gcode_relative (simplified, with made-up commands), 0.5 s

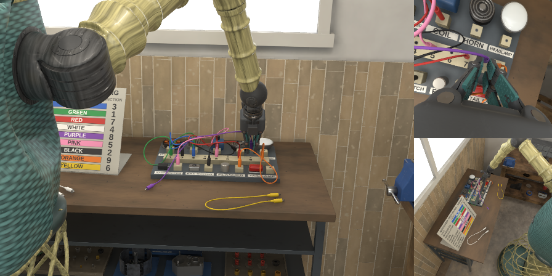R 834 -501 95, 41 3 -91, 13 -99 2, 11. Base. Camera -932 -658 775, 92 16 -35, 18 -98 2

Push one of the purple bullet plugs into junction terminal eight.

G91 G1 X0.2 Y-0.8 Z-8.5 A1.2 B0.6 C0.0 S0.1
